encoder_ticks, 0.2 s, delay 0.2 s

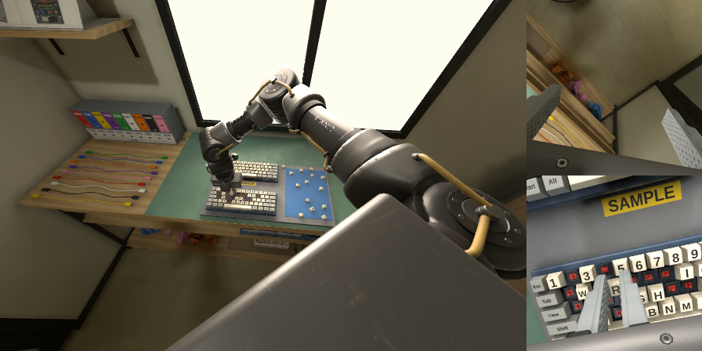R joints 93 12 -124 89 -60 -5 25, 553 -162 838, 12 -10 -99, -61 -79 1, 13. L joints -19 137 22 109 -69 39 134, 432 450 1195, 0 0 -100, 0 100 0, 110. Torso joints 764. Head -33 50. Camera 115 -41 1456, 54 -35 -77, -54 -84 0
3101,2182,632,3059,1361,1992,2333,13,1833,3602,2304,3293,1261,2494,3576,110,764,1677,2618

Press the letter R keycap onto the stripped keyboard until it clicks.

3098,2182,631,3058,1362,1990,2332,28,1833,3602,2304,3293,1261,2494,3575,110,764,1678,2618
